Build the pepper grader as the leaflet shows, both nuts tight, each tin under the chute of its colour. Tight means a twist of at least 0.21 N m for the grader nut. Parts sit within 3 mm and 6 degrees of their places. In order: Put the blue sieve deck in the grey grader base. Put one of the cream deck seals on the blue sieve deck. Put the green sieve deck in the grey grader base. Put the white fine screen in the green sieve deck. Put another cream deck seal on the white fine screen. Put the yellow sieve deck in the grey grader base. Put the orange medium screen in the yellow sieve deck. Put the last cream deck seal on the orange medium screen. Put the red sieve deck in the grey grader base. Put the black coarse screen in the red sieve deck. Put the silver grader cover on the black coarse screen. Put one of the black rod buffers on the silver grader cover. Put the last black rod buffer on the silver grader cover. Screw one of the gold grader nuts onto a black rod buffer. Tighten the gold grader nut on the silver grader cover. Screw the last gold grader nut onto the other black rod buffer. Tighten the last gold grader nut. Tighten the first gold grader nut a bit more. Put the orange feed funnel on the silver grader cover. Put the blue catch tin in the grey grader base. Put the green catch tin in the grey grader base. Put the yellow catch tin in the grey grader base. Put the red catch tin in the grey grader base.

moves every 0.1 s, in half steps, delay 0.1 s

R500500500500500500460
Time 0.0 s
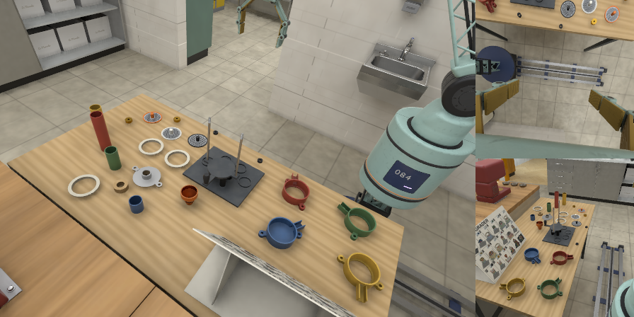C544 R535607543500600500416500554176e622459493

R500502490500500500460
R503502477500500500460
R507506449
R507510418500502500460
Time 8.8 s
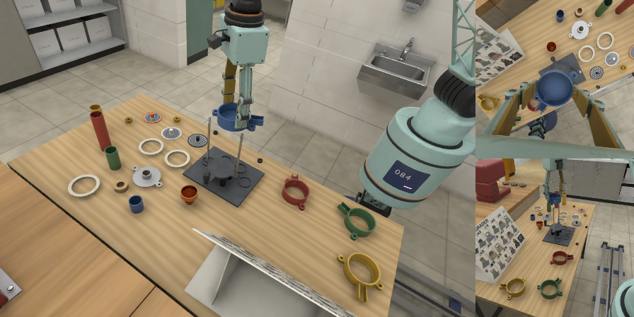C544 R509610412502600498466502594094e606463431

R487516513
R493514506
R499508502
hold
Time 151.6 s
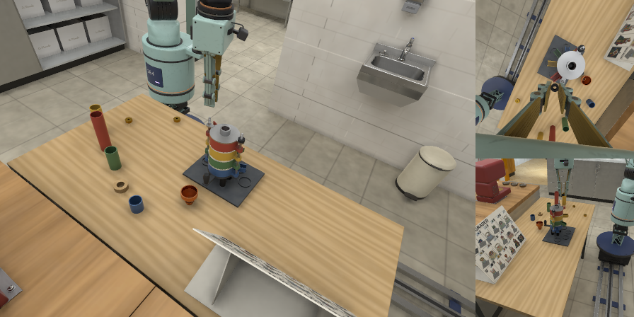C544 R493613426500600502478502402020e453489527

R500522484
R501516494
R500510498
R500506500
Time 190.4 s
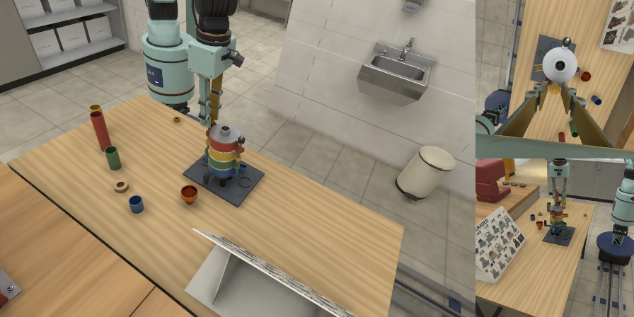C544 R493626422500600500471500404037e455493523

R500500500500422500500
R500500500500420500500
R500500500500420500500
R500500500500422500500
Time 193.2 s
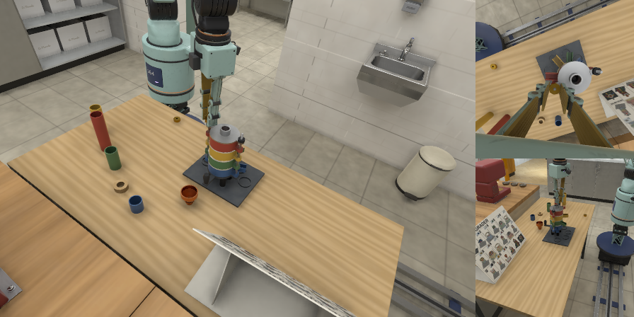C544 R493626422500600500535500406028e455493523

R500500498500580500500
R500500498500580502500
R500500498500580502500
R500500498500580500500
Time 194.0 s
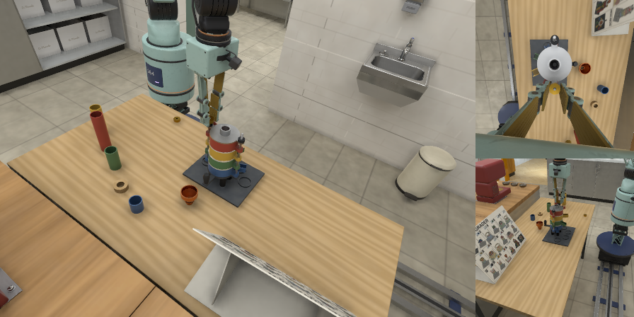C544 R493626423500600500425500434028e455493523

R500500498500578500500
R500500498500580500500
R500500498500580500500
R500500498500580500500
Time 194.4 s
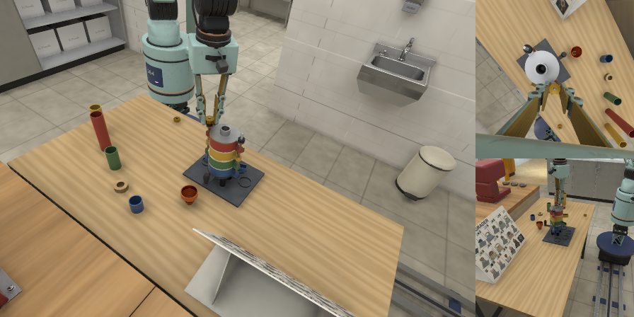C544 R493626423500600500401500489028e455493523

R500500498500580500500
R500500498500580500500
R500500498500578500500
R500500498500578500500
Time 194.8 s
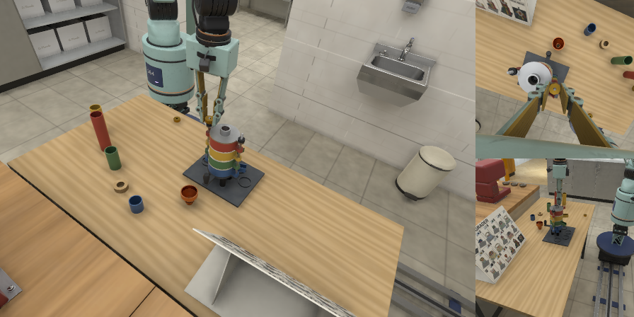C544 R493626423500600500412500547028e455493523

R500500498500580500500
R500500498500580500500
R500500498500578500500
R498500499500578500500
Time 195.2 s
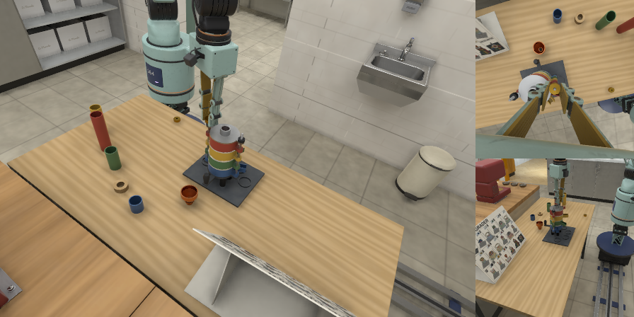C544 R493626422500600500454500589028e455493523

R498500499500580500500
R498500499500580500500
R500500498500580500500
R500500498500580500500
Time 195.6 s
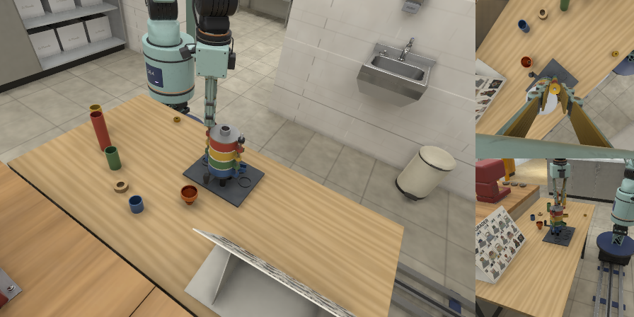C544 R493626422500600500512500599028e455493523

R498500499500580500500
R498500499500578500500
R498500499500566500500
R498500499502536500500
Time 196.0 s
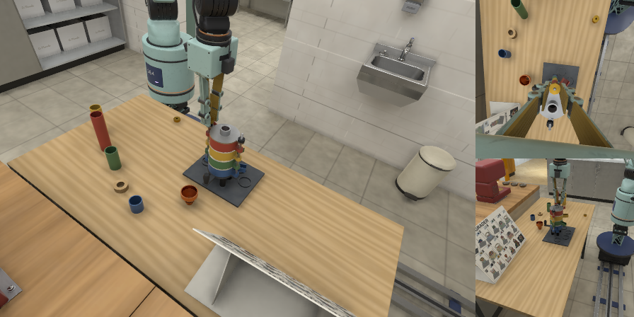C544 R493626422500600500566500575028e455493523

hold
R498500499500500500500
R500500500500500500500
hold
hold
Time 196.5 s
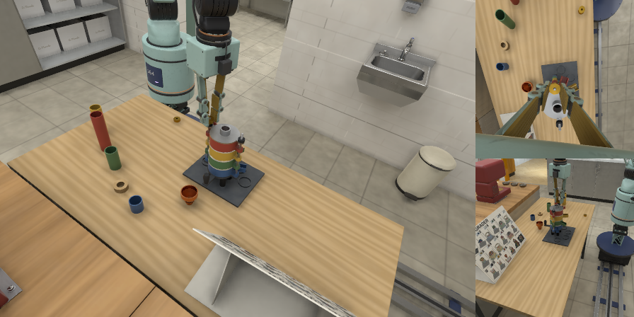C544 R493626422500600500573500568028e455493523

R498500499500498500514
R498500499500500500511
R498500499500500500500
R500500500
hold
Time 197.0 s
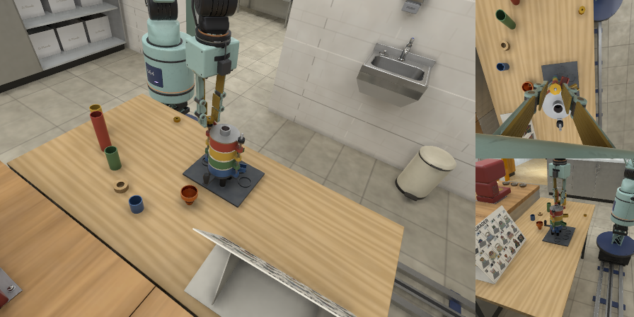C544 R493626422500600500573500568039e455493523

hold
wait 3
R500490500
R500476500
R500456500
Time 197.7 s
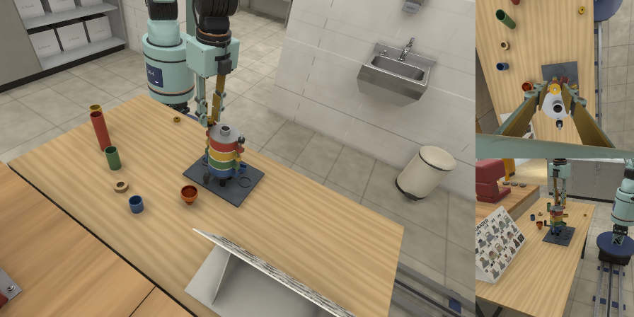C544 R493625422500600500573500569039e455492524

R500446500
R500452500
R500470500
R500488500
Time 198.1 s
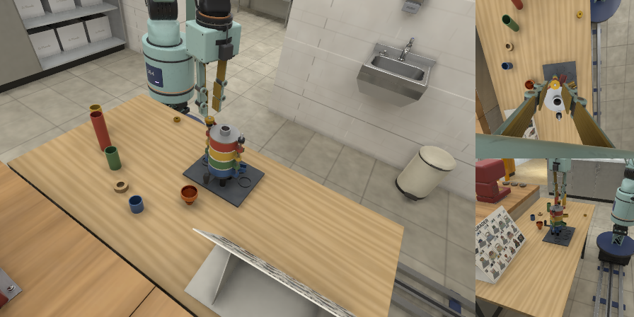C544 R493615422500600499573500569039e453489526

hold
hold
hold
B500502500
B500505500
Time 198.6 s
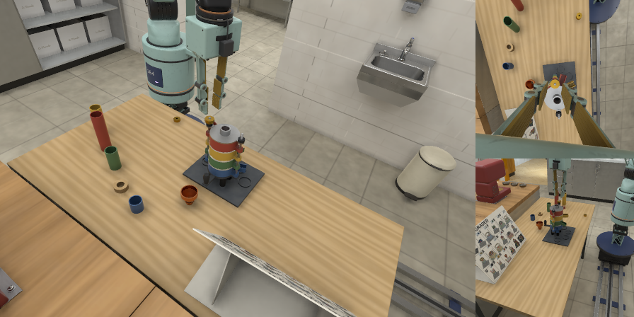C544 R493614422500600500573500569039e454489526

B500510500
B500515500
B500521500
B500526500
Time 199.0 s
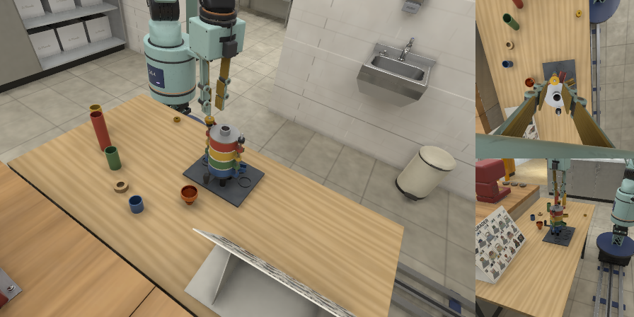C544 R497614420500600500573500569039e459489523

B500531500
B500536500
B500540500
B500545500
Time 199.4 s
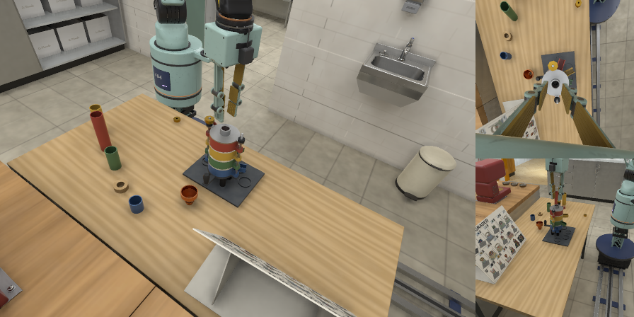C544 R509614412500600500573500569039e471489515

B500549500
B499552500
B499556500
B500559499
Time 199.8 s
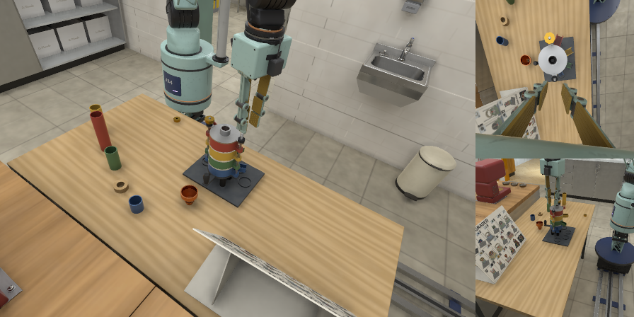C544 R527614401500600500573500569039e490489503

B500562499
B500564500
B500567500
B499569500
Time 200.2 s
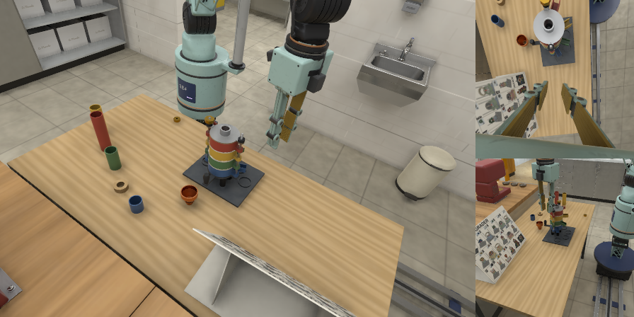C544 R550614386500600500573500568039e513489488

B499569500
B500570500
B500571500
B499571500
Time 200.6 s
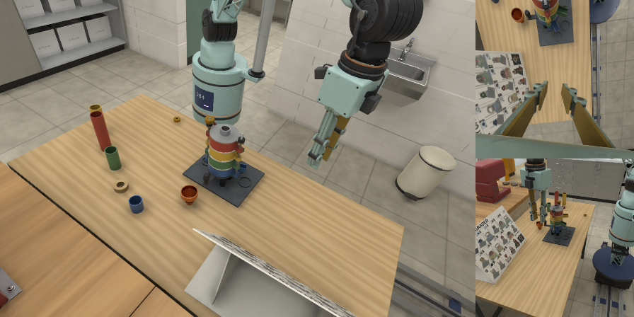C544 R575614370500600500573500568039e539489472

B499571500
B500570499
B500569499
B499568500
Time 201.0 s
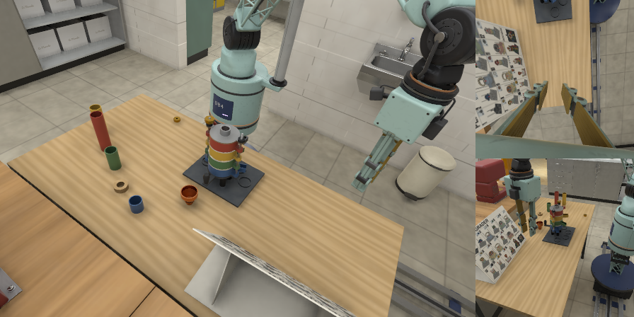C544 R601614354500600500573500568039e565489456

B499566500
B500564500
B500561500
B499558500
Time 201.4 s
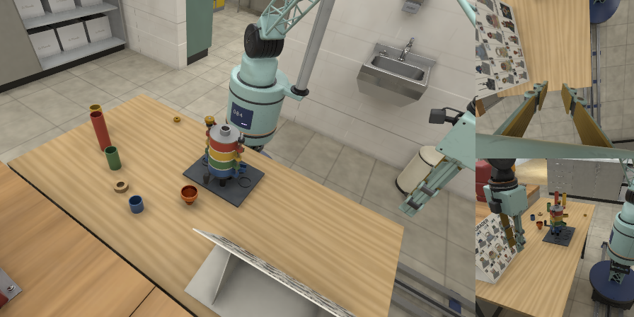C544 R625614339500600500573500568039e588490441

B499554500
B500551500
B500547500
B499543500
